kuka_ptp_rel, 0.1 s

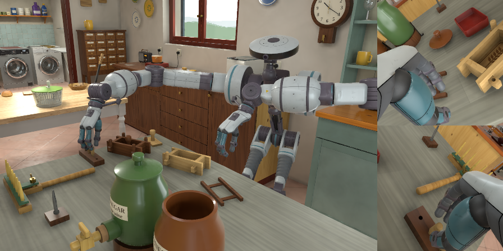R joints -40 113 74 74 100 -51 -7, 865 -589 82, 1 0 -100, 98 19 1, 28, tips 22 34 153, 30 82 154, 6 81 155. L joints 143 38 -100 124 65 -70 75, 664 -12 113, 0 0 -100, -95 31 0, 34, tips 21 -31 153, 30 -85 154, 6 -85 154. Torso joints 284. Base. Camera 1753 420 619, -82 -47 -33, -50 87 1

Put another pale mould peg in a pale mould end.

R: PTP_REL {A1 -0.14, A2 -0.04, A3 -0.12, A4 0.01, A5 0.06, A6 0.26, A7 -0.07}
R: GRIP(19.9)
R: SET_middle({middle_x 0.0, middle_y -1.0, middle_z 0.0})
L: GRIP(34.1)
